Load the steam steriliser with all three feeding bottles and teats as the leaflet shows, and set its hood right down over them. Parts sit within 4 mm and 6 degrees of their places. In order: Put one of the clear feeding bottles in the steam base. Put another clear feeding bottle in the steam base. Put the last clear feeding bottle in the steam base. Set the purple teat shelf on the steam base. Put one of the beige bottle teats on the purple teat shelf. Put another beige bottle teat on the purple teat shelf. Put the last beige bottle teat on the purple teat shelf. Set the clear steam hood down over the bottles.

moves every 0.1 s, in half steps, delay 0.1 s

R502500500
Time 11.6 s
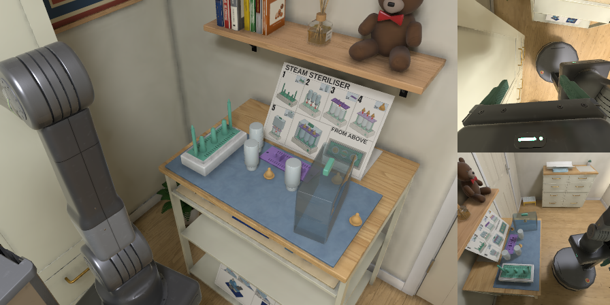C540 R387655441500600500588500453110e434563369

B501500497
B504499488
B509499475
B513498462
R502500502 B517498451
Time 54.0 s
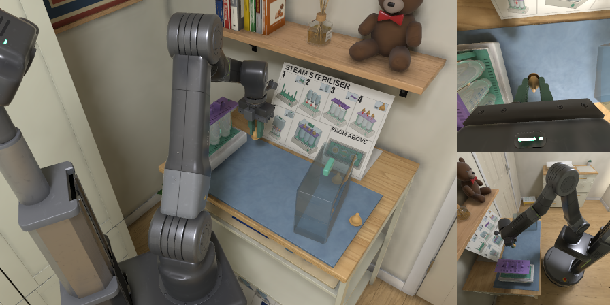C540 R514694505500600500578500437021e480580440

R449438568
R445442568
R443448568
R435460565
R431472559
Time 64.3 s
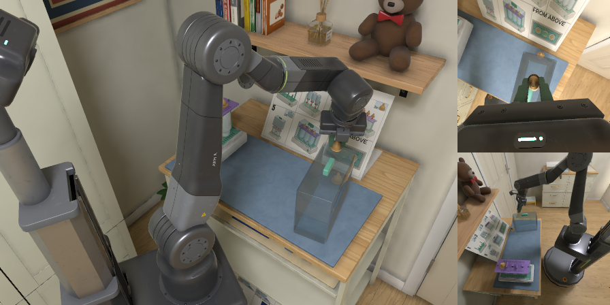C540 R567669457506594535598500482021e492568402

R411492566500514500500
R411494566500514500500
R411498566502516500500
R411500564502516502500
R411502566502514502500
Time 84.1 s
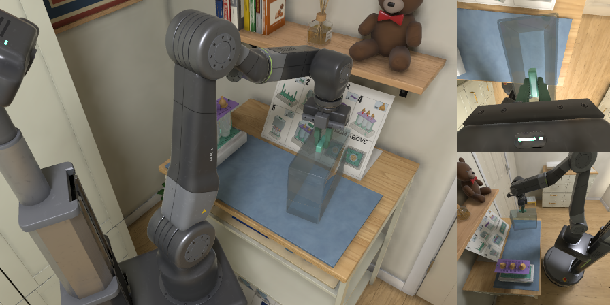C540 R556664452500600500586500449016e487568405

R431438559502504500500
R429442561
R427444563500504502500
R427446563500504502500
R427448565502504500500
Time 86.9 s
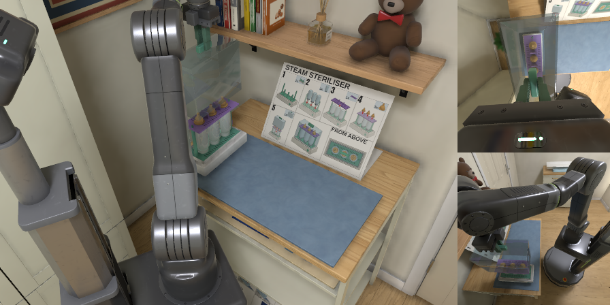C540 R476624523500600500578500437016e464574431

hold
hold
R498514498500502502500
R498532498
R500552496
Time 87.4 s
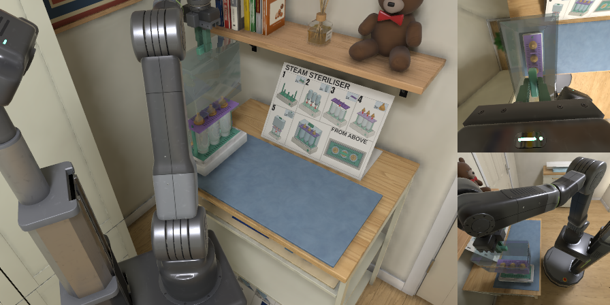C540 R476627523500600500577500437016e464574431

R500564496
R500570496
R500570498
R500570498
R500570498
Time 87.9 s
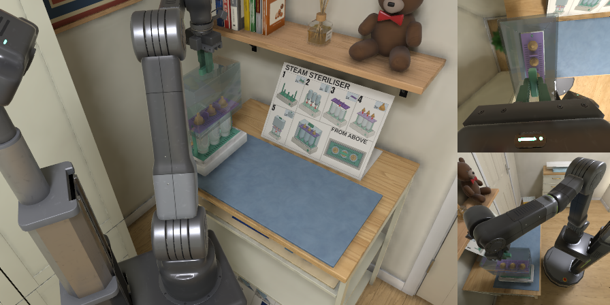C540 R476645523500600500577500437016e464574431

R500570496
R500568496
R500560496
R500550498
R500536498
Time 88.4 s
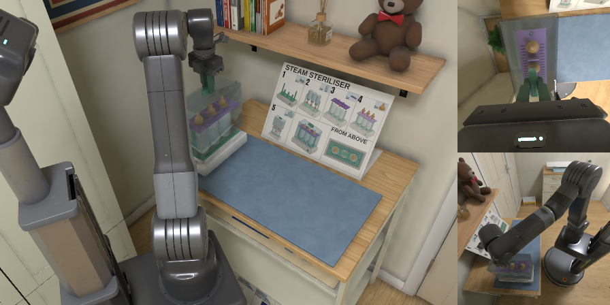C540 R476664523500600500577500437016e464576435

R500524498
R500518496
R500518496
R500514498
R500510498
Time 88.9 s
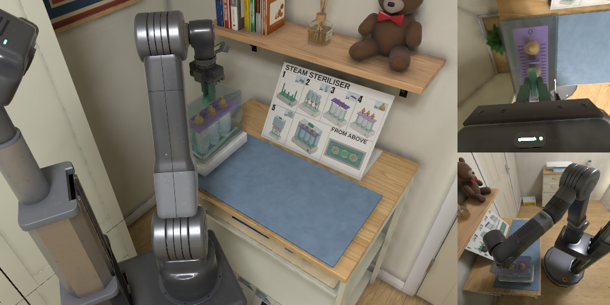C540 R476672523500600500577500437016e464578438

R500504498
hold
hold
R500502498500500500536
hold
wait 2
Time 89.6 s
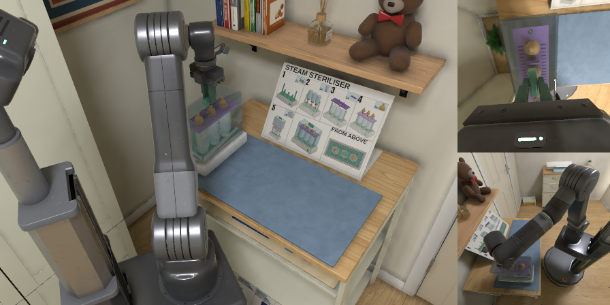C540 R476672523500600500577500437030e464578438

hold
hold
R500490498
R500474498
R500452494
R499426486
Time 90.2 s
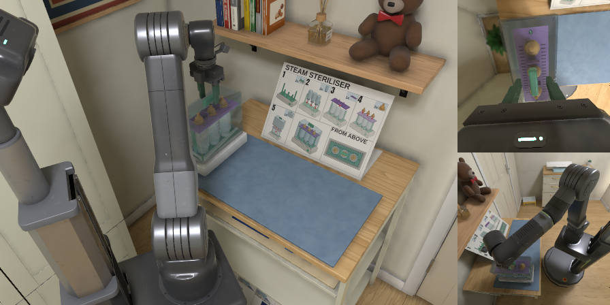C540 R476670523500600500577500437052e464577437

R498416468
R496422448
R496440444
R495460456
R498478474
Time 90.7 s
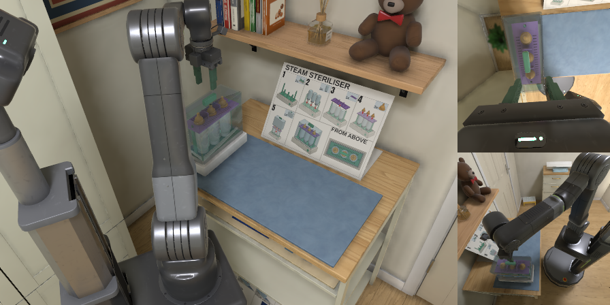C540 R476651513500600500577500437052e464571424

hold
R500498496
hold
hold
hold
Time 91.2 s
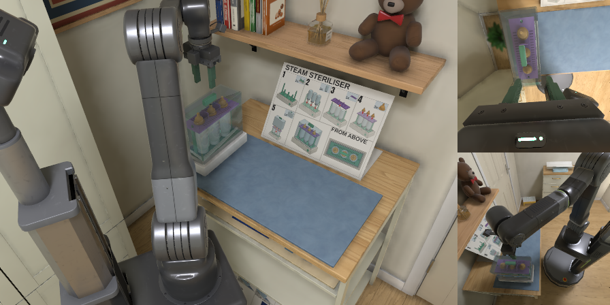C540 R475649510500600500577500437052e464570421

hold
hold
hold
hold
hold
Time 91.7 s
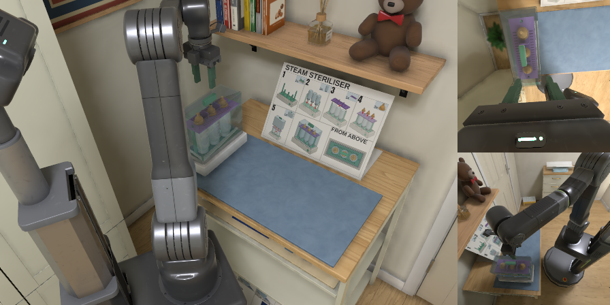C540 R475649510500600500577500437052e464570421

done
